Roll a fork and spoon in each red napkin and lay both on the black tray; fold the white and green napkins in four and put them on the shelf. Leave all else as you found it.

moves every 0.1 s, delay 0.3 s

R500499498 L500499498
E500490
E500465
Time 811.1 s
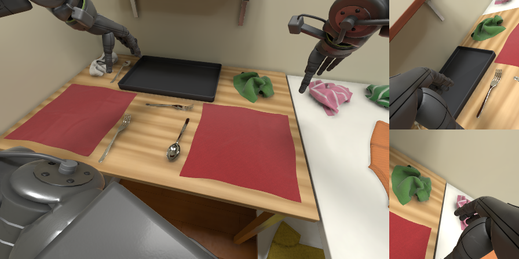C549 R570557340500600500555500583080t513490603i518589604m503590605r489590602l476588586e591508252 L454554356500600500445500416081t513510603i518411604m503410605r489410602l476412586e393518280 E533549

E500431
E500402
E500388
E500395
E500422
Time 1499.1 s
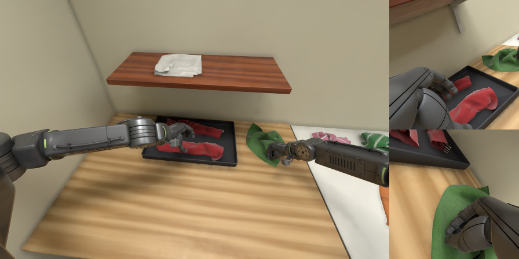C544 R585652358500600501464499593000t512537604i517546606m504544605r489540603l476541592e613568277 L495612346541591502466517408050t513492604i518430606m503430605r490429602l477428592e400568296 E506545

Rt502512495i500493497m500498498
Rt503524489i499484494m500494496
Rt504530483i498480492m501492495
R500502498t504528485i497482493
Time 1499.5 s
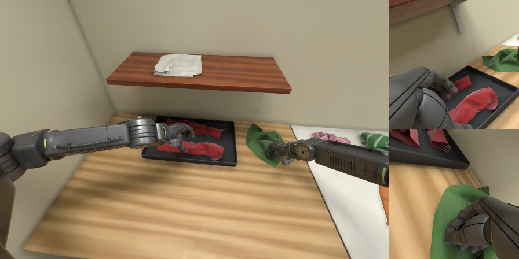C544 R585652358500600501464499593000t512538605i518547605m503541606r489538603l476540592e613568276 L495612346541591502466517408050t513492604i518430606m503430605r490429602l477428592e399568296 E506545

Rt504524486i497485493m501492496
hold
Ri497485493
R501502499
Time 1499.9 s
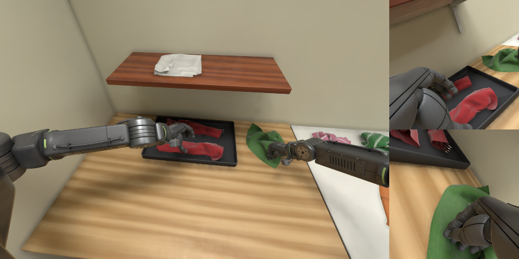C544 R585652358500600501464499593000t513545603i519542605m505541605r489538603l476540592e612568276 L495612346541591502466517408050t513492604i518430606m503430605r490429602l477428592e399568296 E506545

hold
hold
Rt505523487
hold
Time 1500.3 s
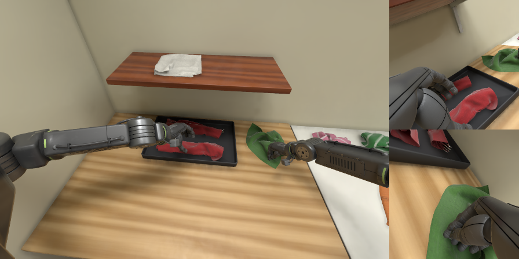C544 R585652358500600501464499593000t512545602i519541605m503540605r489538603l476540592e612568276 L495612346541591502466517408050t513492604i518430606m503430605r490429602l477428592e399568296 E506545

hold
Ri497485493m501492496
hold
hold
Rt504523487
Ri497484492
hold
Rt504523486
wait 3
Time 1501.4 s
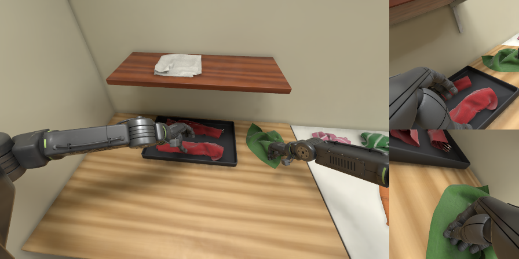C544 R585652358500600501464499593000t512546602i519542605m504540605r489538603l476540592e612568276 L495612346541591502466517408050t513492604i518430606m503430605r490429602l477428592e399568296 E506545

hold
R500499498500501500500t504522487i497485493r500501500
R500496498500502500500t503514492i498489495m500495497r500502500l500501500
R500492498500504500500t501496500i499500499m500504500r499509501l500506500
R499488498501505500500t500490502i499500500m500503500r500504500l500503500
R499488498501505500500t500485502i498506500m500508500r500507500l500508500 L499499498
R499490498501506500500t500489503i498502500m500504501r501502499l501503500
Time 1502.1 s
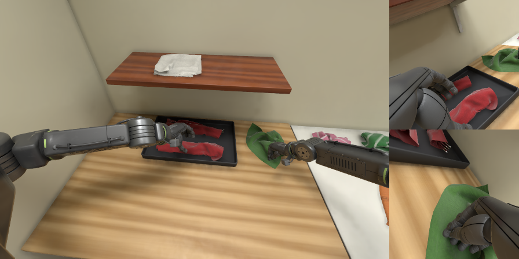C545 R585651358500600501466499594000t513546602i520541605m504540605r489540603l476542592e613567276 L495612346540591502466517407050t513492604i518430606m503430605r490429602l477428592e399568296 E506545

R500493498500506500500t500484503i499508500m500509501r500507499l500506500
R499496498500506500500t500488503i500504500m500506502r500503500l500503500
R500498498500506500500t500482504i500508501m500511502r500507500l500507500
R500499498500507500500t500492502i499502500m500504501r500502500l500503500
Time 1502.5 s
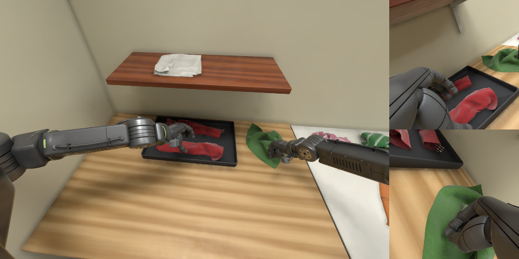C544 R585648357500600502472498596000t512543601i518544605m504542603r489546602l477548592e614565275 L495612346541591502466517408050t513492604i518430606m503430605r490429602l477428592e399568296 E506545

R500499498501507500500t500491501i499507500m500507500r500506500l500506500
R500499498501508500500t500498500i499501500m500502500r500501500l500502500
R501499498501507500500t500493500i500507500m500507500r500507500l500507500
R501499498500507500500t500498500i500501500m500502500r500502500l500502500
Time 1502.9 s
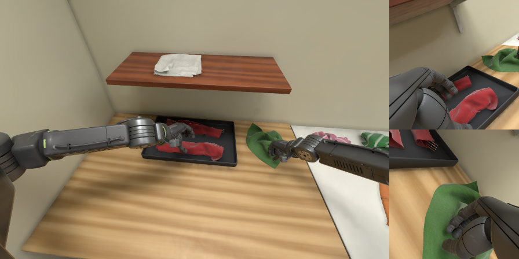C545 R586647357500600502480498598011t512527605i518551605m504551605r489552602l477554592e615565274 L495612346540591502466517408050t513492604i518430606m503430605r490429602l477428592e399568296 E506545

R501499499501506500500t500493500i500507500m500506500r500507500l500506500
R501499499501506500500t500498500i500501500m500501500r500501500l500501499
Rt500493500i500507500m500506500r500506500l500506499
R500499499500503500500t500490500i500510500m500510500r500510500l500510500
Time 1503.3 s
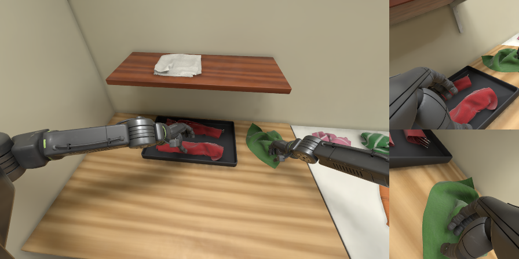C545 R586647357500600502489498599021t512522605i518556605m504557605r489557602l476559592e615567273 L495612346540591502466517408050t513492604i518430606m503430605r490429602l477428592e399568296 E506545

R499501499t500488500i500512500m500512500r500512500l500512500
R499504499
R499507499e496501505
R500509498
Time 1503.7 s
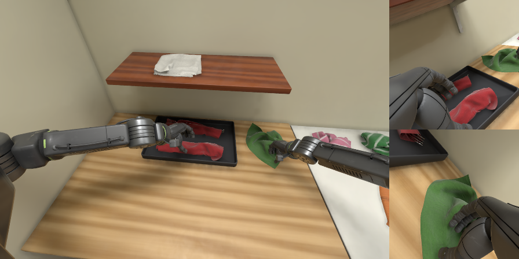C545 R586647357500600503493497600038t512514605i518565606m504565605r489565602l476567592e615567272 L495612346540591502466517408050t513492604i518430606m503430605r490429602l477428592e399568296 E506545

R500509498
R499508499
R499505499
hold
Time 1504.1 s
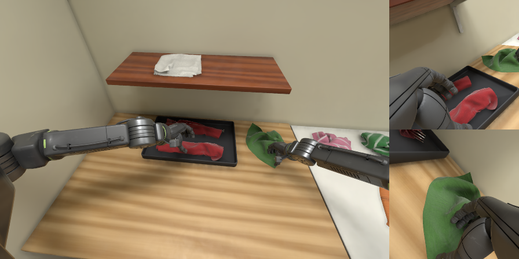C545 R586650357500600503493497600050t512508605i518571606m504571605r489571602l476572592e614568273 L495612346540591502466517408050t513492604i518430606m503430605r490429602l477428592e399568296 E506545

hold
Rt501500500
R500501500
R500503500
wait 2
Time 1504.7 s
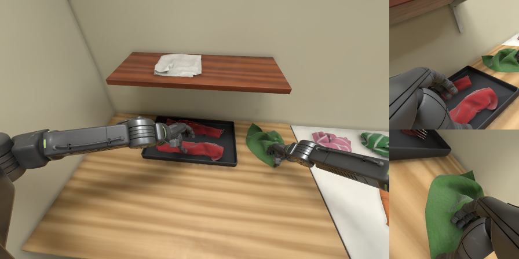C544 R586652357500600503493497600050t512508605i518571606m504571605r489571602l476572592e614569274 L495612346541591502466517408050t513492604i518430606m503430605r490429602l477428592e399568296 E506545

R500502499t501501500
hold
Rt501502500
hold
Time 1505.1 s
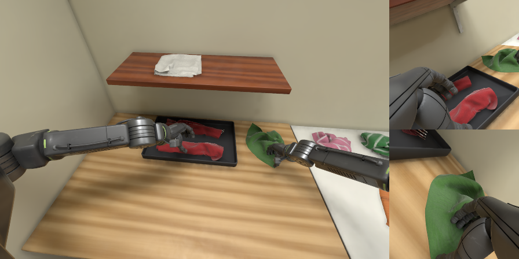C544 R586652357500600502493498600051t512507604i518571606m504571605r489571602l476572592e614569274 L495612346541591502466517408050t513492604i518430606m503430605r490429602l477428592e399568296 E506545

hold
Rt501506500i500498500m500499500r500495500l500496500
R500502498t501517498i500492499m500496499r500494500l500494500
Rt502527496i500487499m500493499
R500503497t503531492i500484497m500490498r500495500l500496500
R500502496t502523493i500486497m500489499r500493500l500494500
R500501495501500500500t499483503i500506501m500501501r501500500l501501500
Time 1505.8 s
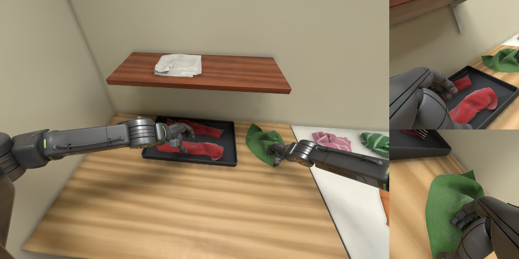C544 R586652357500600502493498600032t513520603i518563605m504567604r489566602l476567592e614569274 L495612346541591502466517408050t513492604i518430606m503430605r490429602l477428592e399568296 E506545

R500501495t498478506i500510502m500502502r501500500l501500500
R500502495i500509502m500504502r500501500
R500503495t499492502i500501501m500499501r500498500l500497500
R500504495t500497502i500500501m500499500l500498500
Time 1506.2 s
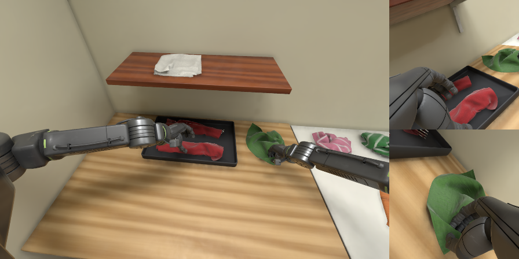C545 R586652356500600503493497600016t514530601i518556604m504560604r490562602l477565592e614570273 L495612346541591502466517408050t513492604i518430606m503430605r490429602l477428592e399568296 E506545

R500504495t501508499i500494499m500497499r500495500l500495500
R501504495t502519494i500488497m500494498r500495500l500495500
R501504496t503522492i500486496m500492498
Rt501513496i500492498m500495499r500497500l500497500
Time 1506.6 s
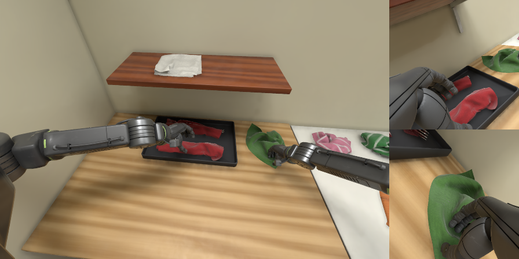C544 R586652355500600503493497600024t512525603i518561606m504561605r490561602l477562592e615570272 L495612346541591502466517408050t513492604i518430606m503430605r490429602l477428592e399568296 E506545

Rt500500501i500499500r500496500l500496500
Rt499495503i500501501m500500501l500496500
Rt499493503i500502501r500497500
R500502498500500500500t499493503r500498500l500498500
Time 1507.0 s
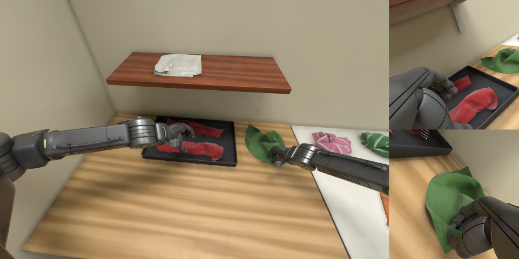C544 R587652355500600504493496600001t514540599i518552603m504555603r490555602l477557592e615570271 L495612346541591502466517408050t513492604i518430606m503430605r490429602l477428592e399568296 E506545

Rt499494502i500503501m500501501r500498500l500498500
Rt499494502
Rt499494502i500504501
Rt500498501i500501501m500500501
R500503498500500500500t501504499i500498500m500498500
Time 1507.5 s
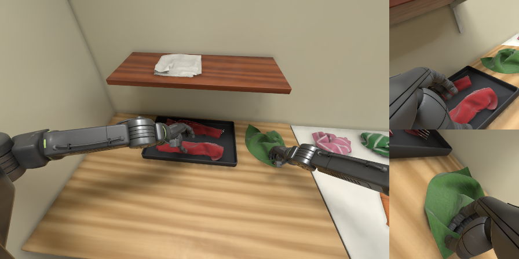C544 R587652355500600504493496600007t513534602i518552604m504555604r490552602l477553592e616570271 L495612346541591502466517408050t513492604i518430606m503430605r490429602l477428592e399568296 E506545

R500503497501500500500t501512495i500493498m500496499
R500504496t503519491i499489496m500494498
R500503495501500500500t502516492i499490497m500494499r500499500l500499500
R500503494501500500500m500496499
R500503494501500500500t502514493i500489497r500498500
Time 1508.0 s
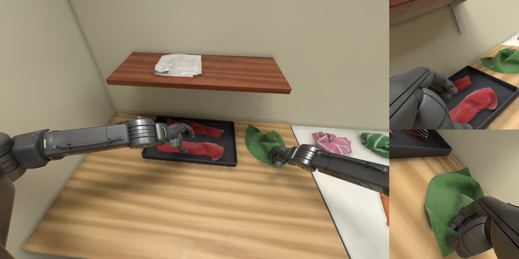C544 R587652354500600505493495600000t514539600i518551603m504551603r490551602l477553592e616570271 L495612346541591502466517408050t513492604i518430606m503430605r490429602l477428592e399568296 E506545

R500504494501500500500t502515492i500487496m500496499r500498500l500498500
R500504495501500500500
R500504495r500498500l500498500
Rt502515492i499486496m500496499
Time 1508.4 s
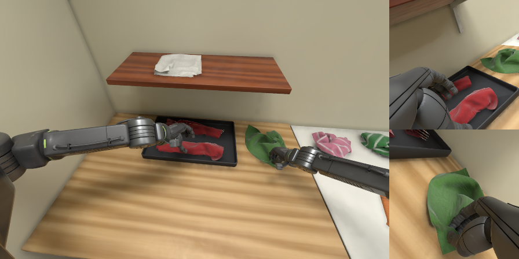C544 R587652353499600507493493600000t514541600i517552604m504550603r490550602l477552592e617571269 L495612346541591502466517408050t513492604i518430606m503430605r490429602l477428592e399568296 E506545

Rl500499500
Rm500495498l500499500
Rt503516491i500485495r500499500l500498500
Rt503517491
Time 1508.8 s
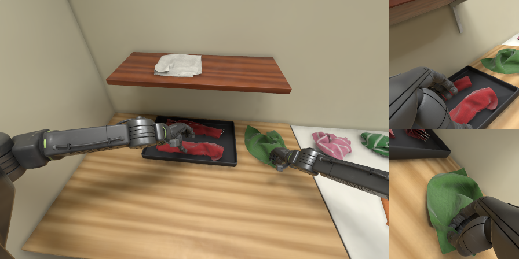C544 R587652353499600508493492599000t513541600i517552605m503549604r490548602l477550592e617572268 L495612346541591502466517408050t513492604i518430606m503430605r490429602l477428592e399568296 E506545

Rr500499500
Rm501495498
Rr500499500
hold
Ri499484494
R500502498m500494498
R500499498500500500500
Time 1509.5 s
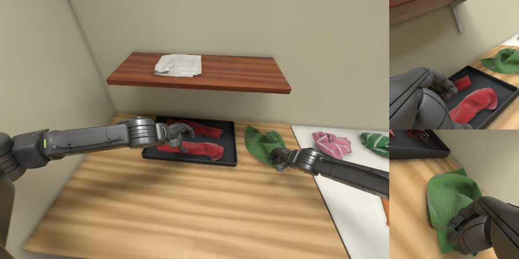C544 R587652353499600508493492599000t514541601i518552605m504549604r490546602l477548592e617572268 L495612346541591502466517408050t513492604i518430606m503430605r490429602l477428592e399568296 E506545

R500494498
R500488498501500500500t502517490r500499500l500499500
R499482499
R499480499501501500500
R499477501502501500500
R499474503503502501500
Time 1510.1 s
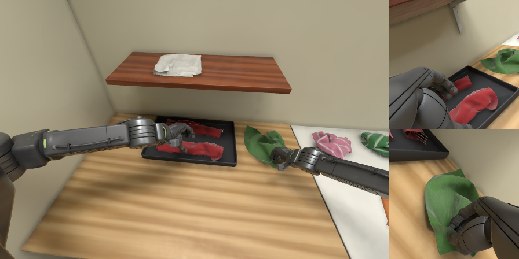C545 R587649352499600509494491599000t514541601i518551605m504548604r490545602l477547592e618570266 L495612346540591502466517408050t513492604i518430606m503430605r490429602l477428592e399568296 E506545

R500469505504503501500
R500465507504503502500
R499462508505504502500
R499462509505504503500
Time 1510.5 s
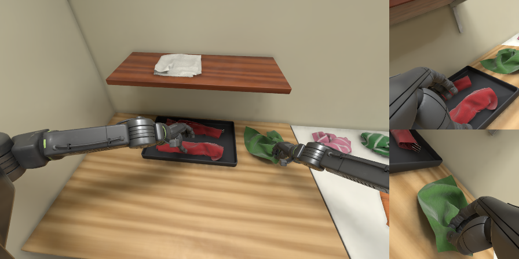C545 R587640354499599512496488599000t514541601i518551605m504548604r490545602l477547592e620567265 L495612346540591502466517408050t513492604i518430606m503430605r490429602l477428592e399568296 E506545

R498465509505504503500e502487500
R499470508504503502500e501489501
R499479505503502501500
R500488502
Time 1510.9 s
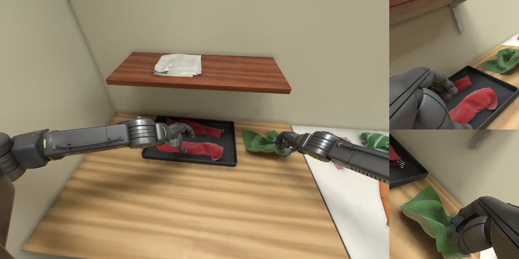C544 R586628357496598518501482598000t514541601i518551605m504548604r490545602l477547592e621563263 L495612346540591502466517408050t513492604i518430606m503430605r490429602l477428592e399568296 E506545

hold
hold
hold
hold
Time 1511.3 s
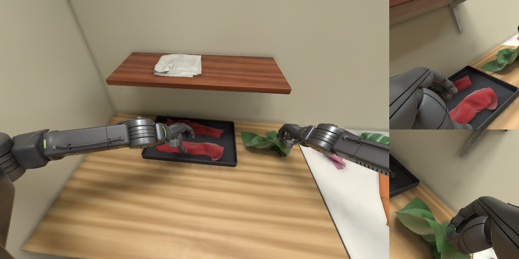C544 R586622359496598520503480598000t514541601i518551605m504548604r490545602l477547592e622562263 L495612346540591502466517408050t513492604i518430606m503430605r490429602l477428592e399568296 E506545

hold
B494500500
B484500500
B471500500
B459500500
B448500500
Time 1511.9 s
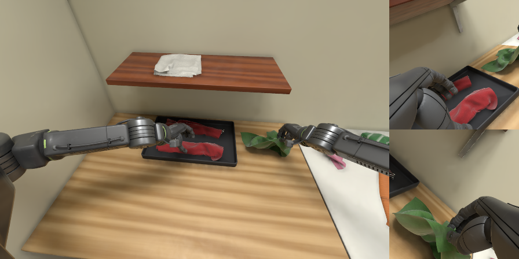C545 R586623358496598520503480598000t514541601i518551605m504548604r490545602l477547592e622561260 L495612346540591502466517407050t513492604i518430606m503430605r490429602l477428592e399568293 E506545

B440500500
B435500500
B433500500
B433500500
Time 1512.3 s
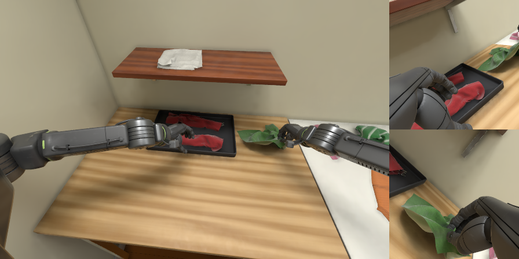C545 R586622358496598520503480598000t514541601i518551605m504548604r490545602l477547592e622561258 L495612345540591502466517408050t513492604i518430606m503430605r490429602l477428592e398568291 E506545

R499500500 B436500500
B442500500
B450500500
B460500500
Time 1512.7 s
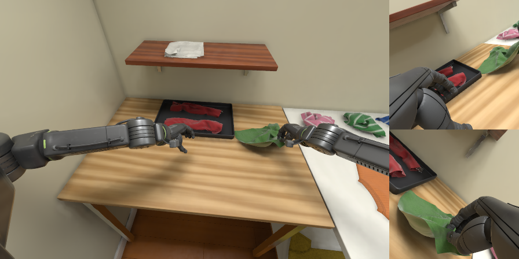C544 R586622359496598520503480598000t514541601i518551605m504548604r490545602l477547592e621562260 L495612346540591502466517408050t513492604i518430606m503430605r490429602l477428592e399568293 E506545

B471500500
B484500500
hold
hold
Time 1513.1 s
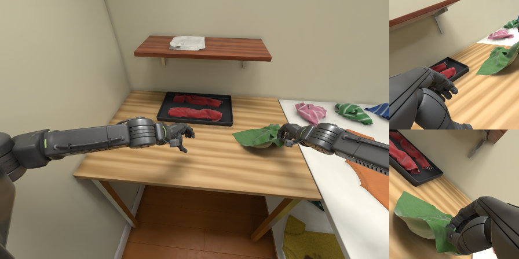C544 R586622360496598520503480598000t514541601i518551605m504548604r490545602l477547592e622562265 L495612347541591503466518408050t513492604i518430606m503430605r490429602l477428592e399568297 E506545

hold
hold
hold
hold
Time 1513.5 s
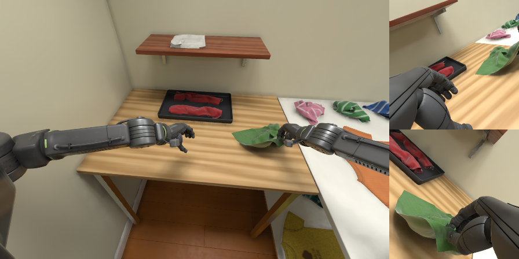C545 R586623359496598520503480598000t514541601i518551605m504548604r490545602l477547592e622562264 L495612346540591502466517407050t513492604i518430606m503430605r490429602l477428592e399568296 E506545

hold
hold
hold
hold
